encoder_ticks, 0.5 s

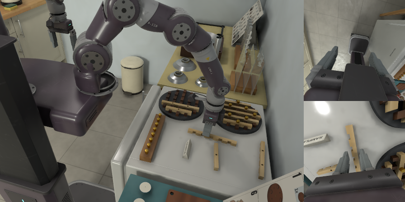R joints 66 34 65 49 0 32 29, 229 -566 38, 0 1 -100, 100 -9 0, 32. L joints -7 17 15 117 0 30 7, 387 147 231, 0 0 -100, 0 -100 0, 94. Torso joints 831. Base. Camera -475 -504 704, 76 19 -62, 27 -96 3
2798,2438,2791,2602,2053,2410,2378,32,1968,2247,2219,3382,2049,2392,2127,94,831,0,0,2048

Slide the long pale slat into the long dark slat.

2771,2369,2844,2666,2053,2362,2406,32,1967,2247,2219,3382,2049,2393,2128,94,831,0,0,2048
